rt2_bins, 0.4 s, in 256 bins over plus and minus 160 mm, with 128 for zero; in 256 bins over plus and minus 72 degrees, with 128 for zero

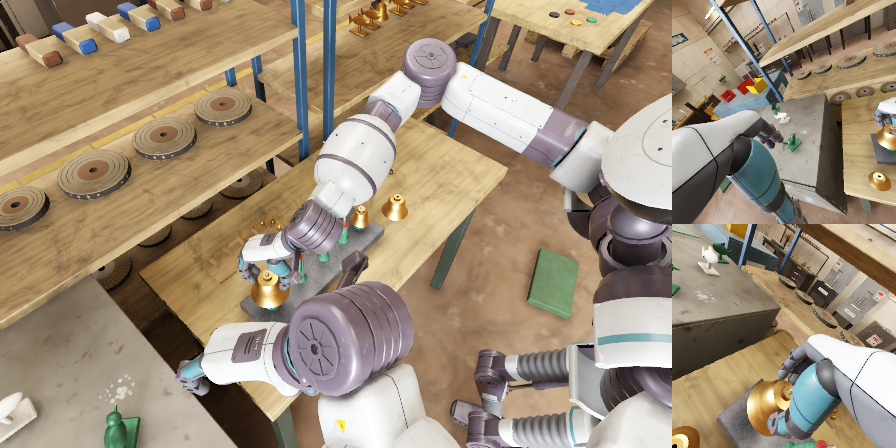R 752 105 161, 0 0 -100, 100 -2 0, 57, tips 22 18 153, 34 94 155, 9 96 155. L 594 399 437, 0 -1 -100, -97 -24 0, 119, tips 21 14 152, 30 -130 154, 6 -130 154. Base. Camera 445 544 992, 20 -61 -77, -94 -34 3

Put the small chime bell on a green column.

0 116 141 164 128 128 128 101 128 123 128 127 136 128 128 134 128 128 128 128 128 128 128 0 128 128 128 128 128 128 128 128 128 128 128 128
